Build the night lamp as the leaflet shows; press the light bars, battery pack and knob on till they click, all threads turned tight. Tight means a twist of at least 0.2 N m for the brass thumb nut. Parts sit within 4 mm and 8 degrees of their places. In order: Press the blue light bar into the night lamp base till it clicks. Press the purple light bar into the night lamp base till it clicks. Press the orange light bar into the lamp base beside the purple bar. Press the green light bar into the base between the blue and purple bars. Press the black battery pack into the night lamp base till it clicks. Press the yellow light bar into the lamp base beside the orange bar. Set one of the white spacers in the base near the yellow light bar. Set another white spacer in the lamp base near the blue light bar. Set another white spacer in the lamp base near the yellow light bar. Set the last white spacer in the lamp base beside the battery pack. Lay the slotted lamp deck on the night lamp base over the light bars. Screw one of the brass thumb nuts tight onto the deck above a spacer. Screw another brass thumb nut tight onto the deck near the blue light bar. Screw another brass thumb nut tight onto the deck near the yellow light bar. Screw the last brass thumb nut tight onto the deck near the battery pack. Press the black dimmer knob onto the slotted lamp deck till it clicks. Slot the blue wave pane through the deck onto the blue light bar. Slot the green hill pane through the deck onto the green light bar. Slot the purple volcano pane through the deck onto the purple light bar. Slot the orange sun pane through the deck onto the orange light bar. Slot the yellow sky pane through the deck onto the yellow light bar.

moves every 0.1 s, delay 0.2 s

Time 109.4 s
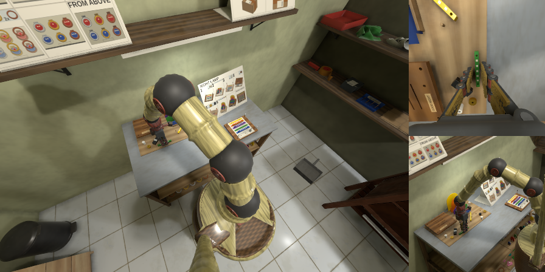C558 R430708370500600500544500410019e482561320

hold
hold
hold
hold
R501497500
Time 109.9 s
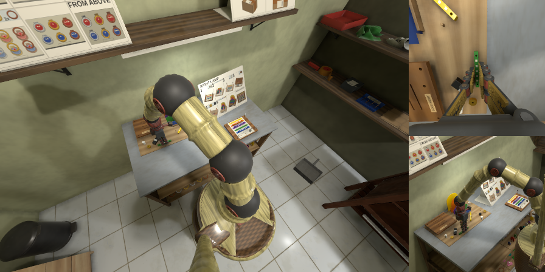C558 R430708370500600500544500410009e481561321

R501494500
R501490500
R502486499
R502484499
R501485499
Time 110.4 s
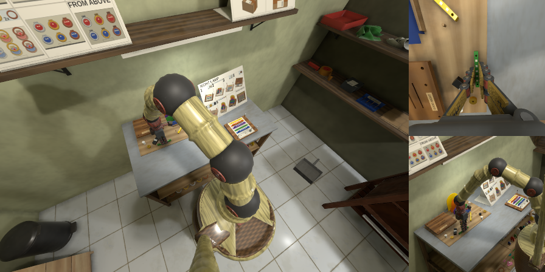C558 R430707370500600500544500410009e482560320

R501488500
R501493500
hold
hold
R507489500
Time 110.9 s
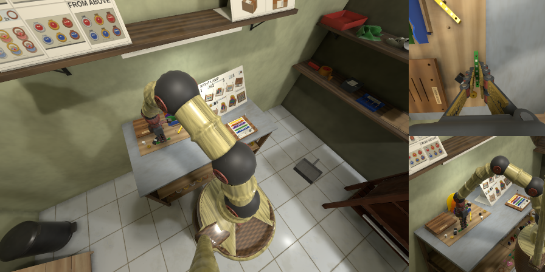C558 R430701370500600500544500410009e484557318

R516479502500502500500
R532474507500507500500
R547477510500512500500
R555482513500520500500
R558487514500528499500
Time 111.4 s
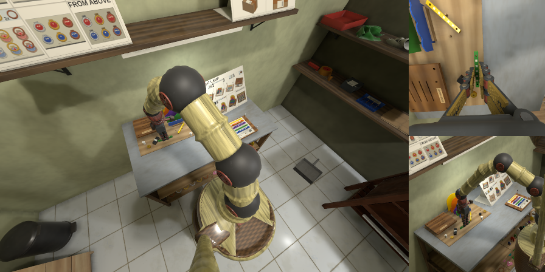C558 R437694371500600500540500408009e491552316

R557491513500535499500
R555493512500539499500
R554495512499541499500
R554496512499542499500
R554497513500543499500
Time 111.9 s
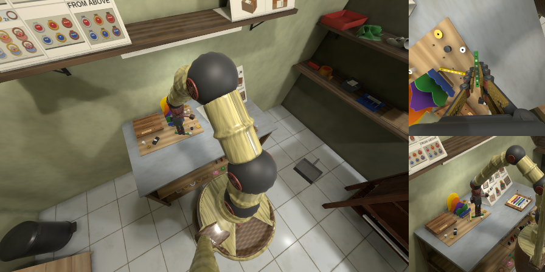C558 R468688379499600500479500402009e509544315

R554497513500543499500
R554498512500543499500
R554498512500543499500
R554499512500542499500
R553500512500542499500
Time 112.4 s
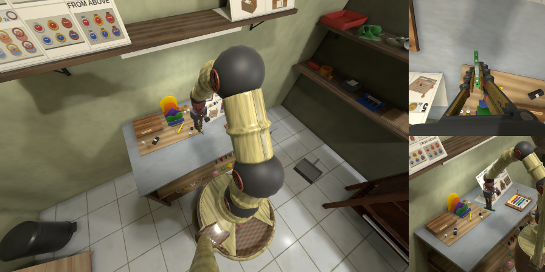C558 R494687385499600500420499441009e519542315

R553500512500543499500
R553500512500543499500
R554501512500542499500
R554502512500542499500
R554503512500541499500
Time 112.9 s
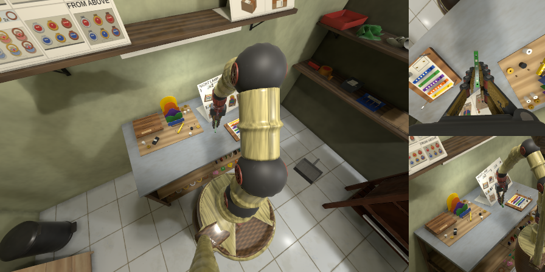C558 R522687392499600500401499516009e530543318

R555505512500538498500
R558508513500532498500
R558511513500525499500
R550514511501517499500
R538517508501510499500
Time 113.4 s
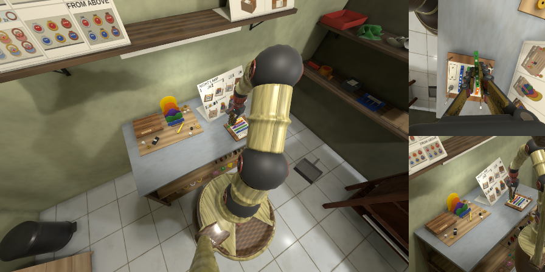C558 R552690399499600499436500576009e542547325

R522517505
R510515502
R503510500
R501507499
hold
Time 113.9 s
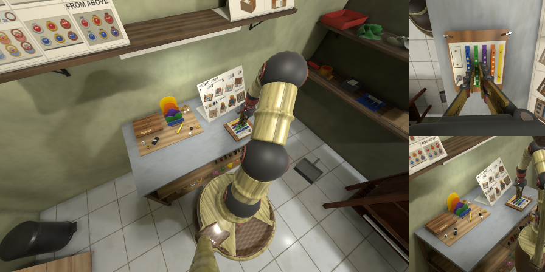C558 R569700402499600500450500586009e551554333

hold
hold
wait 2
R499499499
R498499498
R498498498
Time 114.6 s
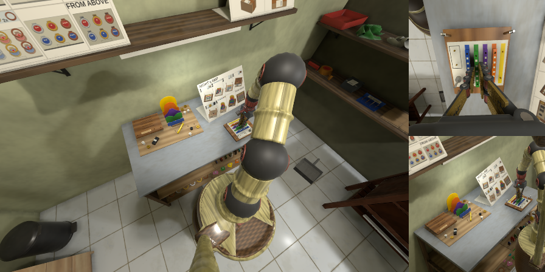C558 R569702403500600500450500586009e551555333

hold
R499498499
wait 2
R500500499
R499502499
R499503498
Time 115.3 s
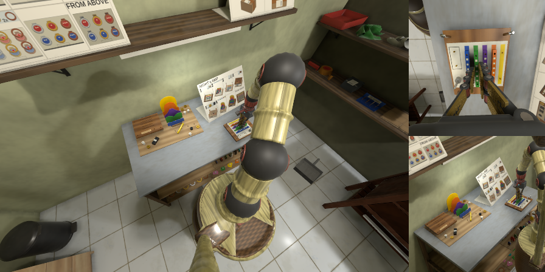C558 R568702403500600500450500586009e551555333

R499502498500501499500
R500501499
R500501499500500500500
R500501499
R500502499
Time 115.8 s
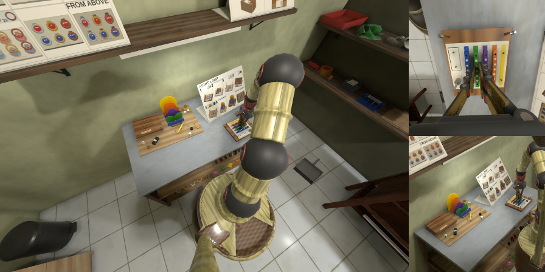C558 R568704402500600500450500587009e551556334

R499503499
R499504499
hold
hold
R499505499
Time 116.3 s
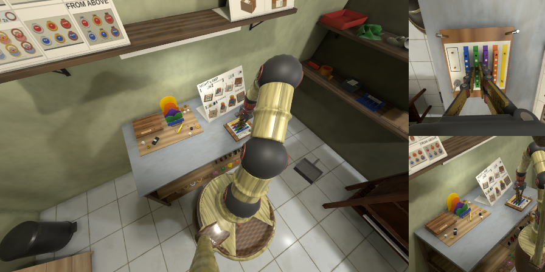C558 R568706403500600500450500587009e551557336

R499509499
R499513499
R499516499
R499516499
R499515499
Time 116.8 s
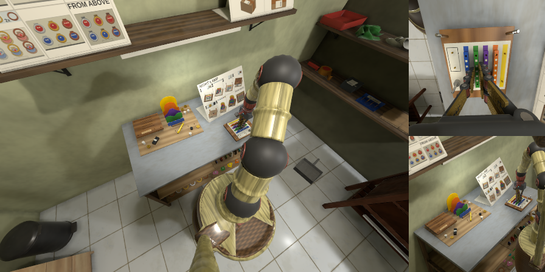C558 R569706404500600500450500587009e552558338

R499506499
R499497499
R499495499
R499494499
hold
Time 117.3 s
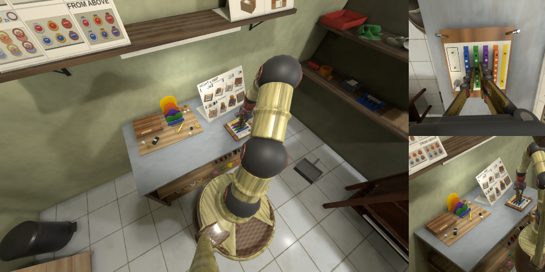C558 R568706403500600500450500587009e551557336

hold
R499494499501500500510
R499494499501500500504
hold
hold
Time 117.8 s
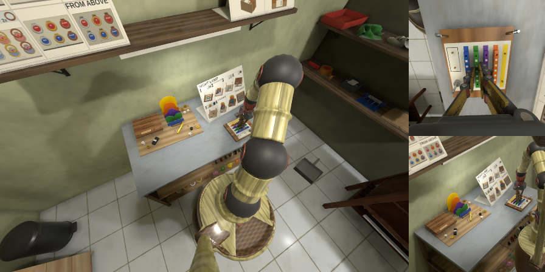C558 R568706402500600500450500587009e551557335

hold
hold
R500496499
R500487499
R492478497500500500523
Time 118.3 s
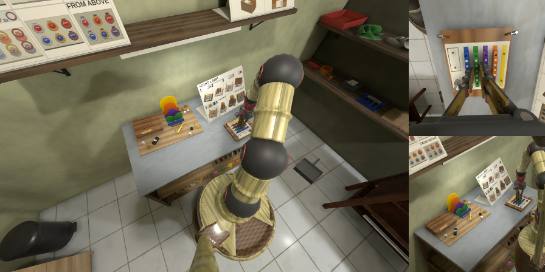C558 R568705402500600500450500587013e551556335

R479473495
R465473493500498500500
R452478490499497500500
R444484489499496500500
R441488489500494501500
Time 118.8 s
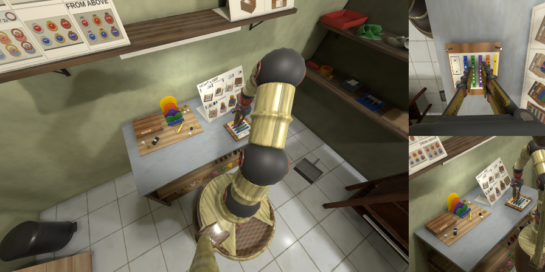C558 R554692400501600500448500585027e543548327

R441491488500492501500
R441493487500491501500
R441495488500490501500
R440496489500490501500
R440497488499490501500
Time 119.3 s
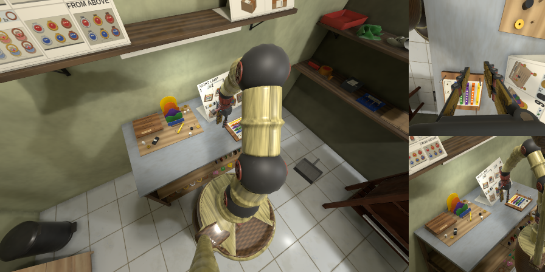C558 R523688394501600501436500577036e529544320

R440498488499490501500
R440498488500490502500
R440499488500489502500
R441499488500489501500
R441499489499490501500
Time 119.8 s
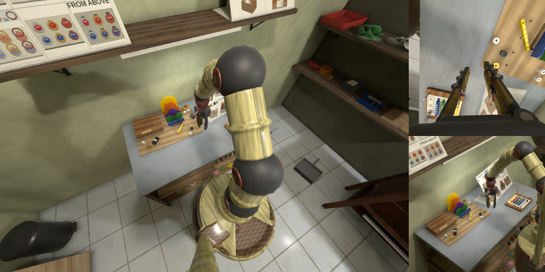C558 R491687388501600501423500563036e516544318

R441499489499490501500
R441500489500490502500
R441501488500490502500
R441501488500490501500
R441501490500491501500
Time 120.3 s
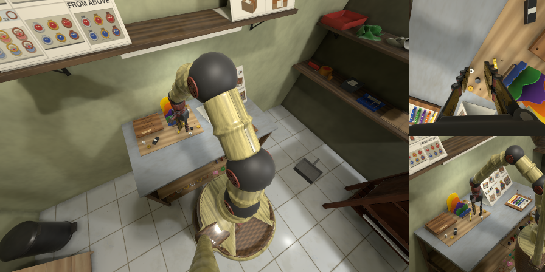C558 R462688383501600500413501550036e505547317

R441502490500492501500
R442504489500493502500
R442505489500494502500
R448507490
R458509492500498501500
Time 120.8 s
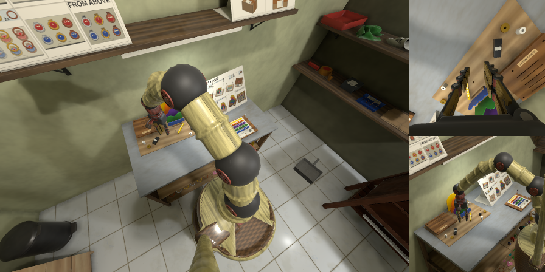C558 R430690377501600500407501536036e489553318

R472510495
R486511498
R496510499
R500507500
R501504500
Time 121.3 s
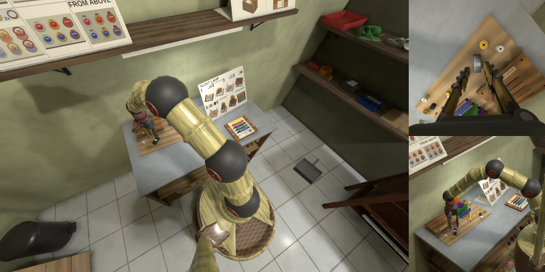C558 R414696374501600500406501533036e477562319

hold
hold
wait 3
R502498500
R503498500
hold
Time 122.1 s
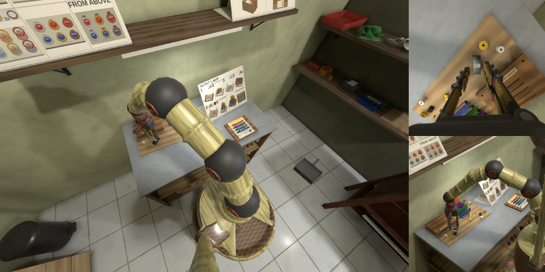C558 R413697374500600500406500533036e477562320

hold
hold
R501508499500501500500
R500517499500503500500
R501519499
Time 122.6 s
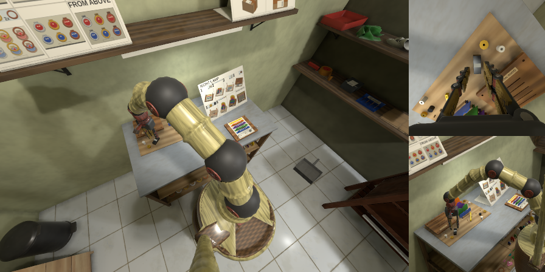C558 R414698374500600501406500533036e477562320

R501515499
R502511499
R502507499
hold
R501500499
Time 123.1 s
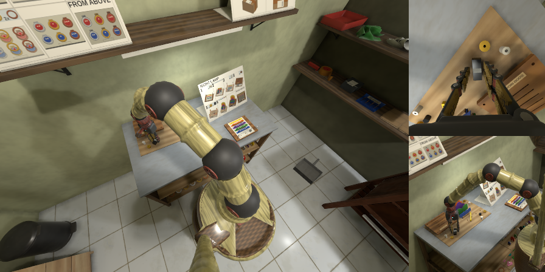C558 R414707374500600500407500536036e474567322

R501498500500500501464
hold
R501498500500500500500
hold
hold
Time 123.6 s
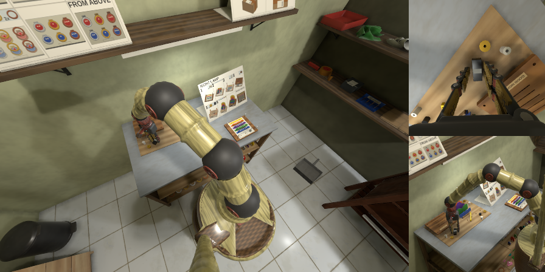C558 R414708374500600500407500536035e474568322

hold
hold
hold
hold
hold
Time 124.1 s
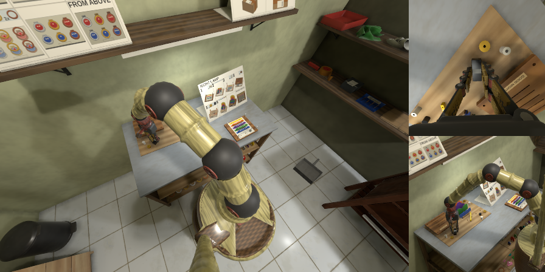C558 R414708374500600500407500536023e474568322

hold
R502494499
R502490499
R501485500
R501483500
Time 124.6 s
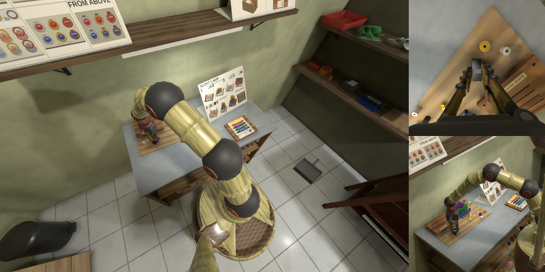C558 R414706373500600500407500536023e474567321

R501485500
R501489499
R501493500
hold
hold
